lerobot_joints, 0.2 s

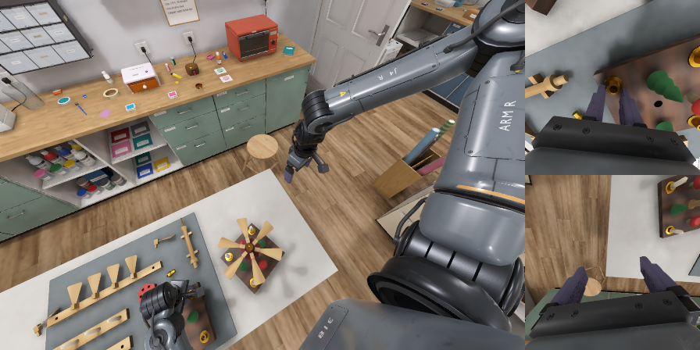R joints -31 128 9 126 -50 12 143, 370 -385 297, 0 0 -100, 0 100 0, 94. L joints -10 -2 -3 108 -15 -99 62, 369 194 64, 0 0 -100, -70 72 0, 28. Torso joints 585. Base. Camera 208 -47 862, 37 -35 -86, -69 -72 0
{"right_j1.pos": -30.6, "right_j2.pos": 127.8, "right_j3.pos": 9.2, "right_j4.pos": 125.6, "right_j5.pos": -50.0, "right_j6.pos": 11.5, "right_j7.pos": 143.3, "right_grip.pos": 100, "left_j1.pos": -10.0, "left_j2.pos": -2.0, "left_j3.pos": -3.5, "left_j4.pos": 108.4, "left_j5.pos": -14.9, "left_j6.pos": -99.0, "left_j7.pos": 62.1, "left_grip.pos": 30, "t1.pos": 585.1, "forward.pos": 0.0, "left.pos": 0.0, "turn_left.pos": 0.0}

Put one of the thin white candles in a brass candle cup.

{"right_j1.pos": -30.6, "right_j2.pos": 127.8, "right_j3.pos": 9.2, "right_j4.pos": 125.6, "right_j5.pos": -50.0, "right_j6.pos": 11.5, "right_j7.pos": 143.3, "right_grip.pos": 100, "left_j1.pos": -9.6, "left_j2.pos": -3.2, "left_j3.pos": -2.9, "left_j4.pos": 112.7, "left_j5.pos": -14.6, "left_j6.pos": -103.8, "left_j7.pos": 60.9, "left_grip.pos": 30, "t1.pos": 585.2, "forward.pos": -0.1, "left.pos": -0.1, "turn_left.pos": 0.0}
